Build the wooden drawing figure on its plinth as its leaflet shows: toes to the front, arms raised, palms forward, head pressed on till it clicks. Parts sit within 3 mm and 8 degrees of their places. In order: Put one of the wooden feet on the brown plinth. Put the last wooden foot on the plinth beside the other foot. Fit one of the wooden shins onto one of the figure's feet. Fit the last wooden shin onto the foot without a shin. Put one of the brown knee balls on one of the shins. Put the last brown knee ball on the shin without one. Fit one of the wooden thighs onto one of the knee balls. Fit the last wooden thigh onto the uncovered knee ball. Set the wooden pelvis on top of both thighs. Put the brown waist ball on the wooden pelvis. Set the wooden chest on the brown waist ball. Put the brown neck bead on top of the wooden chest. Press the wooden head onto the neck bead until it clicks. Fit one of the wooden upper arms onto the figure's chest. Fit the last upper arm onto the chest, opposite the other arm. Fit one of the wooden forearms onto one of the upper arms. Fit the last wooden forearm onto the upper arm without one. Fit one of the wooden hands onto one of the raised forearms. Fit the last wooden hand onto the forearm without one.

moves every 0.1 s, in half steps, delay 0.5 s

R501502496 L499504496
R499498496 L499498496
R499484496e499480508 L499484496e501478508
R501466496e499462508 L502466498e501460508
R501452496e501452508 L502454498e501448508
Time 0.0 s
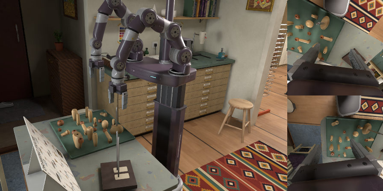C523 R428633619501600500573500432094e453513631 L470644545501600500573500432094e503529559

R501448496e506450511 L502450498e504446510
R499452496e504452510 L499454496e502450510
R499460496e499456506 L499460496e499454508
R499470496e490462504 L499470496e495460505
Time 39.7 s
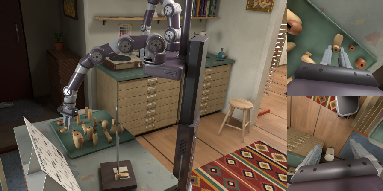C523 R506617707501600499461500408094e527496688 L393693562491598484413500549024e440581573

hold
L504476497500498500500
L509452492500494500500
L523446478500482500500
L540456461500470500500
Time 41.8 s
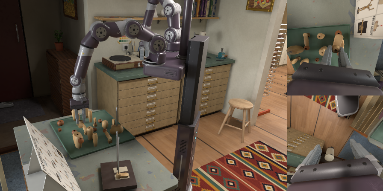C523 R506617707501600499461500408094e527496688 L422665531507598484407501464024e446546552

L549474453500462498500
L547472453500462500500
L547472453500460500500
L549474453500460498500
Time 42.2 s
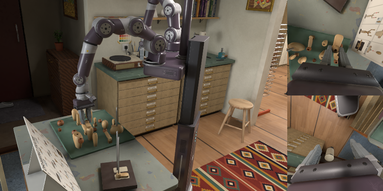C523 R506617707501600499461500408094e526496688 L431660522510598486419501442024e452541544

L549474453500462498500
L547472453500462500500
L547472453500460500500
L547474455500460498500
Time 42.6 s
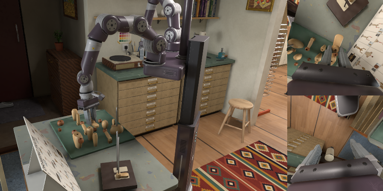C523 R506616707501600499461500408094e526496688 L441653511514599491441501419024e458536536

L547474453500462498500
L547472453500462500500
L547472453500460500500
L547472455500460498500
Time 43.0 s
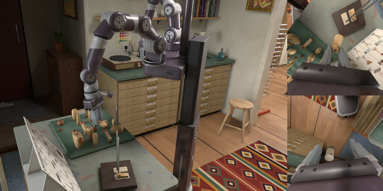C523 R506616707501600499461500408094e526496688 L451647501517599495467501406024e466531529

L545474456500462498500
L543478456498462498500
L540486461498466498500
L533494468500474500500
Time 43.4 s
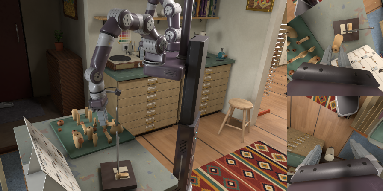C523 R506616707501600499461500408094e526496689 L460641491517598501495502400024e474528523

L521504480500484500500
L511514492500492500500
L504514499
L502510502
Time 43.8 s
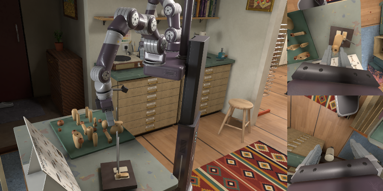C523 R506616707500600499461500408094e526496689 L469636482517598505523501403024e481527518

L502506502
L502504502
hold
hold
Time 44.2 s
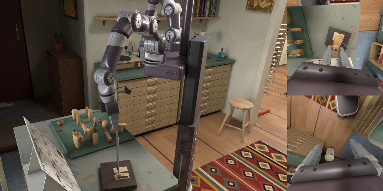C523 R506616707500600499461500408094e526496689 L473637478517598507533502406024e484529515

L500502502
hold
hold
hold
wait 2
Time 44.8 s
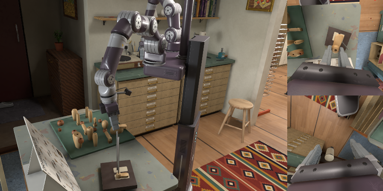C523 R506616707500600499461500408094e526496689 L473638478517598507533501406024e484530514

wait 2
L503502504500498500500
L505506503500498498500
L504510501
L504510501
L504510501
L504510501
L504510501
L502510502
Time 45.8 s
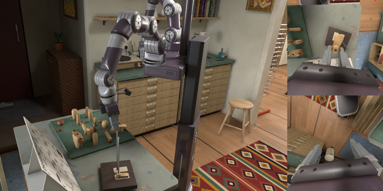C523 R506616707500600499461500408094e526496689 L473639478517598507534501406024e484530514

L502510502
L500512502
hold
hold
